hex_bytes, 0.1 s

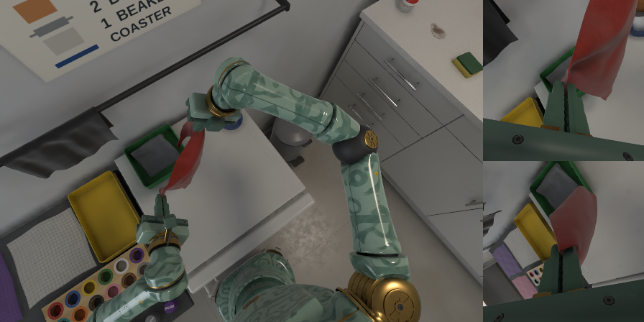R -106 585 280, -49 87 0, 86 49 15, 2. L -209 672 107, -28 48 83, 81 58 -6, 2. Base. Camera 1795, 0 95 31, 100 0 0

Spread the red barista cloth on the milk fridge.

7FD81E82283B7CC7C9FF07F27C58187E57B8891F6C800800800
